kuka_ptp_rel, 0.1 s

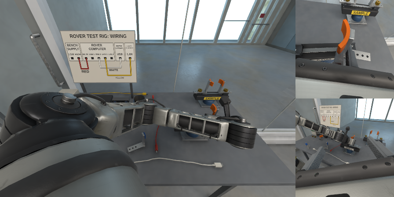R joints 17 54 -1 112 -47 66 -68, 400 -184 1151, 16 99 -7, 97 -14 20, 110. L joints 51 22 -67 100 -2 -108 -91, 535 163 946, 65 50 -57, 61 -80 0, 7. Torso joints 442. Base. Head 52 38. Camera 93 68 1328, 49 62 -62, 79 -62 0

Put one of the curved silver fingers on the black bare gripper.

R: PTP_REL {A1 -0.28, A2 -0.08, A3 0.07, A4 0.02, A5 -0.05, A6 0.01, A7 -0.22}
L: PTP_REL {A1 3.05, A2 0.86, A3 -4.02, A4 -0.08, A5 3.44, A6 0.41, A7 3.42}
L: GRIP(0.2)
SET_torso({t1 1.6})
